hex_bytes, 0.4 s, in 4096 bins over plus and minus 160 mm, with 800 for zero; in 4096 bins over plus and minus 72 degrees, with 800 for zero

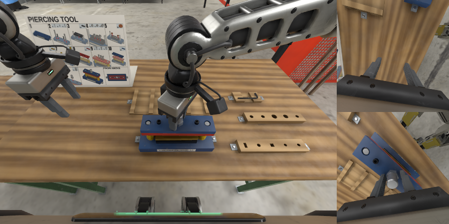R 27 295 202, 0 100 0, -55 0 -83, 39. L -290 273 244, 0 100 0, 0 0 -100, 62. Base. Head 0 52. Camera 1286, 0 79 62, 100 0 0

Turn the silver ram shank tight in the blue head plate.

7FC8027FB80580C75DA4F8008008008008008006FE800800800800800
